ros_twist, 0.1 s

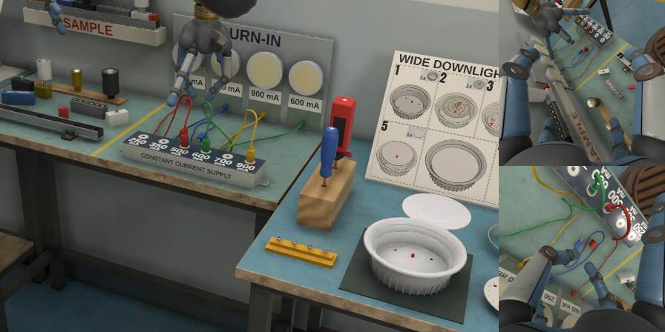R 701 -141 907, -8 -1 -100, -24 97 1, 21, tips 0 -20 179, 144 0 159, 0 20 179, -146 0 157. L 648 213 1065, 16 -72 -67, -97 -25 4, 195, tips 0 110 179, 110 0 179, 0 -110 179, -110 0 179. Camera -372 -1094 1476, 71 53 -47, 62 -78 6

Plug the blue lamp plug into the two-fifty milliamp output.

right_twist: {linear: {x: 0.007, y: 0.002, z: -0.016}, angular: {x: -0.03, y: 0.15, z: -0.04}}
right_gripper: {position: 0.021}
right_thumb: {thumb_x: 0.000, thumb_y: 0.000, thumb_z: 0.000}
right_index: {index_x: 0.000, index_y: 0.000, index_z: 0.000}
right_middle: {middle_x: 0.000, middle_y: 0.000, middle_z: 0.000}
right_ring: {ring_x: 0.000, ring_y: 0.000, ring_z: 0.000}
left_twist: {linear: {x: 0.000, y: 0.000, z: 0.000}, angular: {x: 0.00, y: 0.00, z: 0.00}}
left_gripper: {position: 0.195}
left_thumb: {thumb_x: 0.000, thumb_y: 0.000, thumb_z: 0.000}
left_index: {index_x: 0.000, index_y: 0.000, index_z: 0.000}
left_middle: {middle_x: 0.000, middle_y: 0.000, middle_z: 0.000}
left_ring: {ring_x: 0.000, ring_y: 0.000, ring_z: 0.000}
